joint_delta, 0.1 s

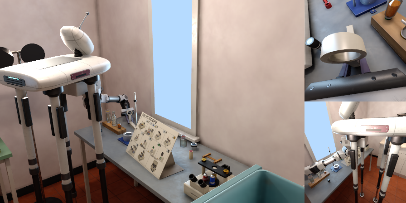R joints -48 74 98 49 59 97 122, 759 115 21, -37 -59 -72, -85 53 0, 24. Torso joints 674. Base. Camera -1067 -1409 1026, 77 54 -33, 57 -82 -3

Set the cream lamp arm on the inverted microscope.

R475516492563498486471489
